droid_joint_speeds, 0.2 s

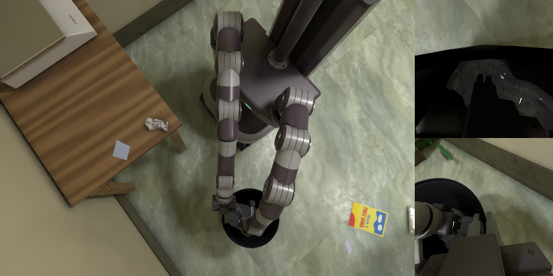R joints -51 85 3 37 1 7 0, 511 374 290, 45 57 -69, 78 -63 -1, 13. L joints 37 69 21 64 1 22 -1, 437 471 159, 5 4 -100, 59 -81 0, 5. Torso joints 169. Camera 481 224 1477, -11 -14 -98, -79 61 0

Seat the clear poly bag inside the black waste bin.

[0.00, 0.00, 0.00, 0.00, 0.00, 0.00, 0.00, 0.91, -0.03, 0.80, -0.18, -0.66, -0.03, 0.06, 0.01, 1.00, 0.000]
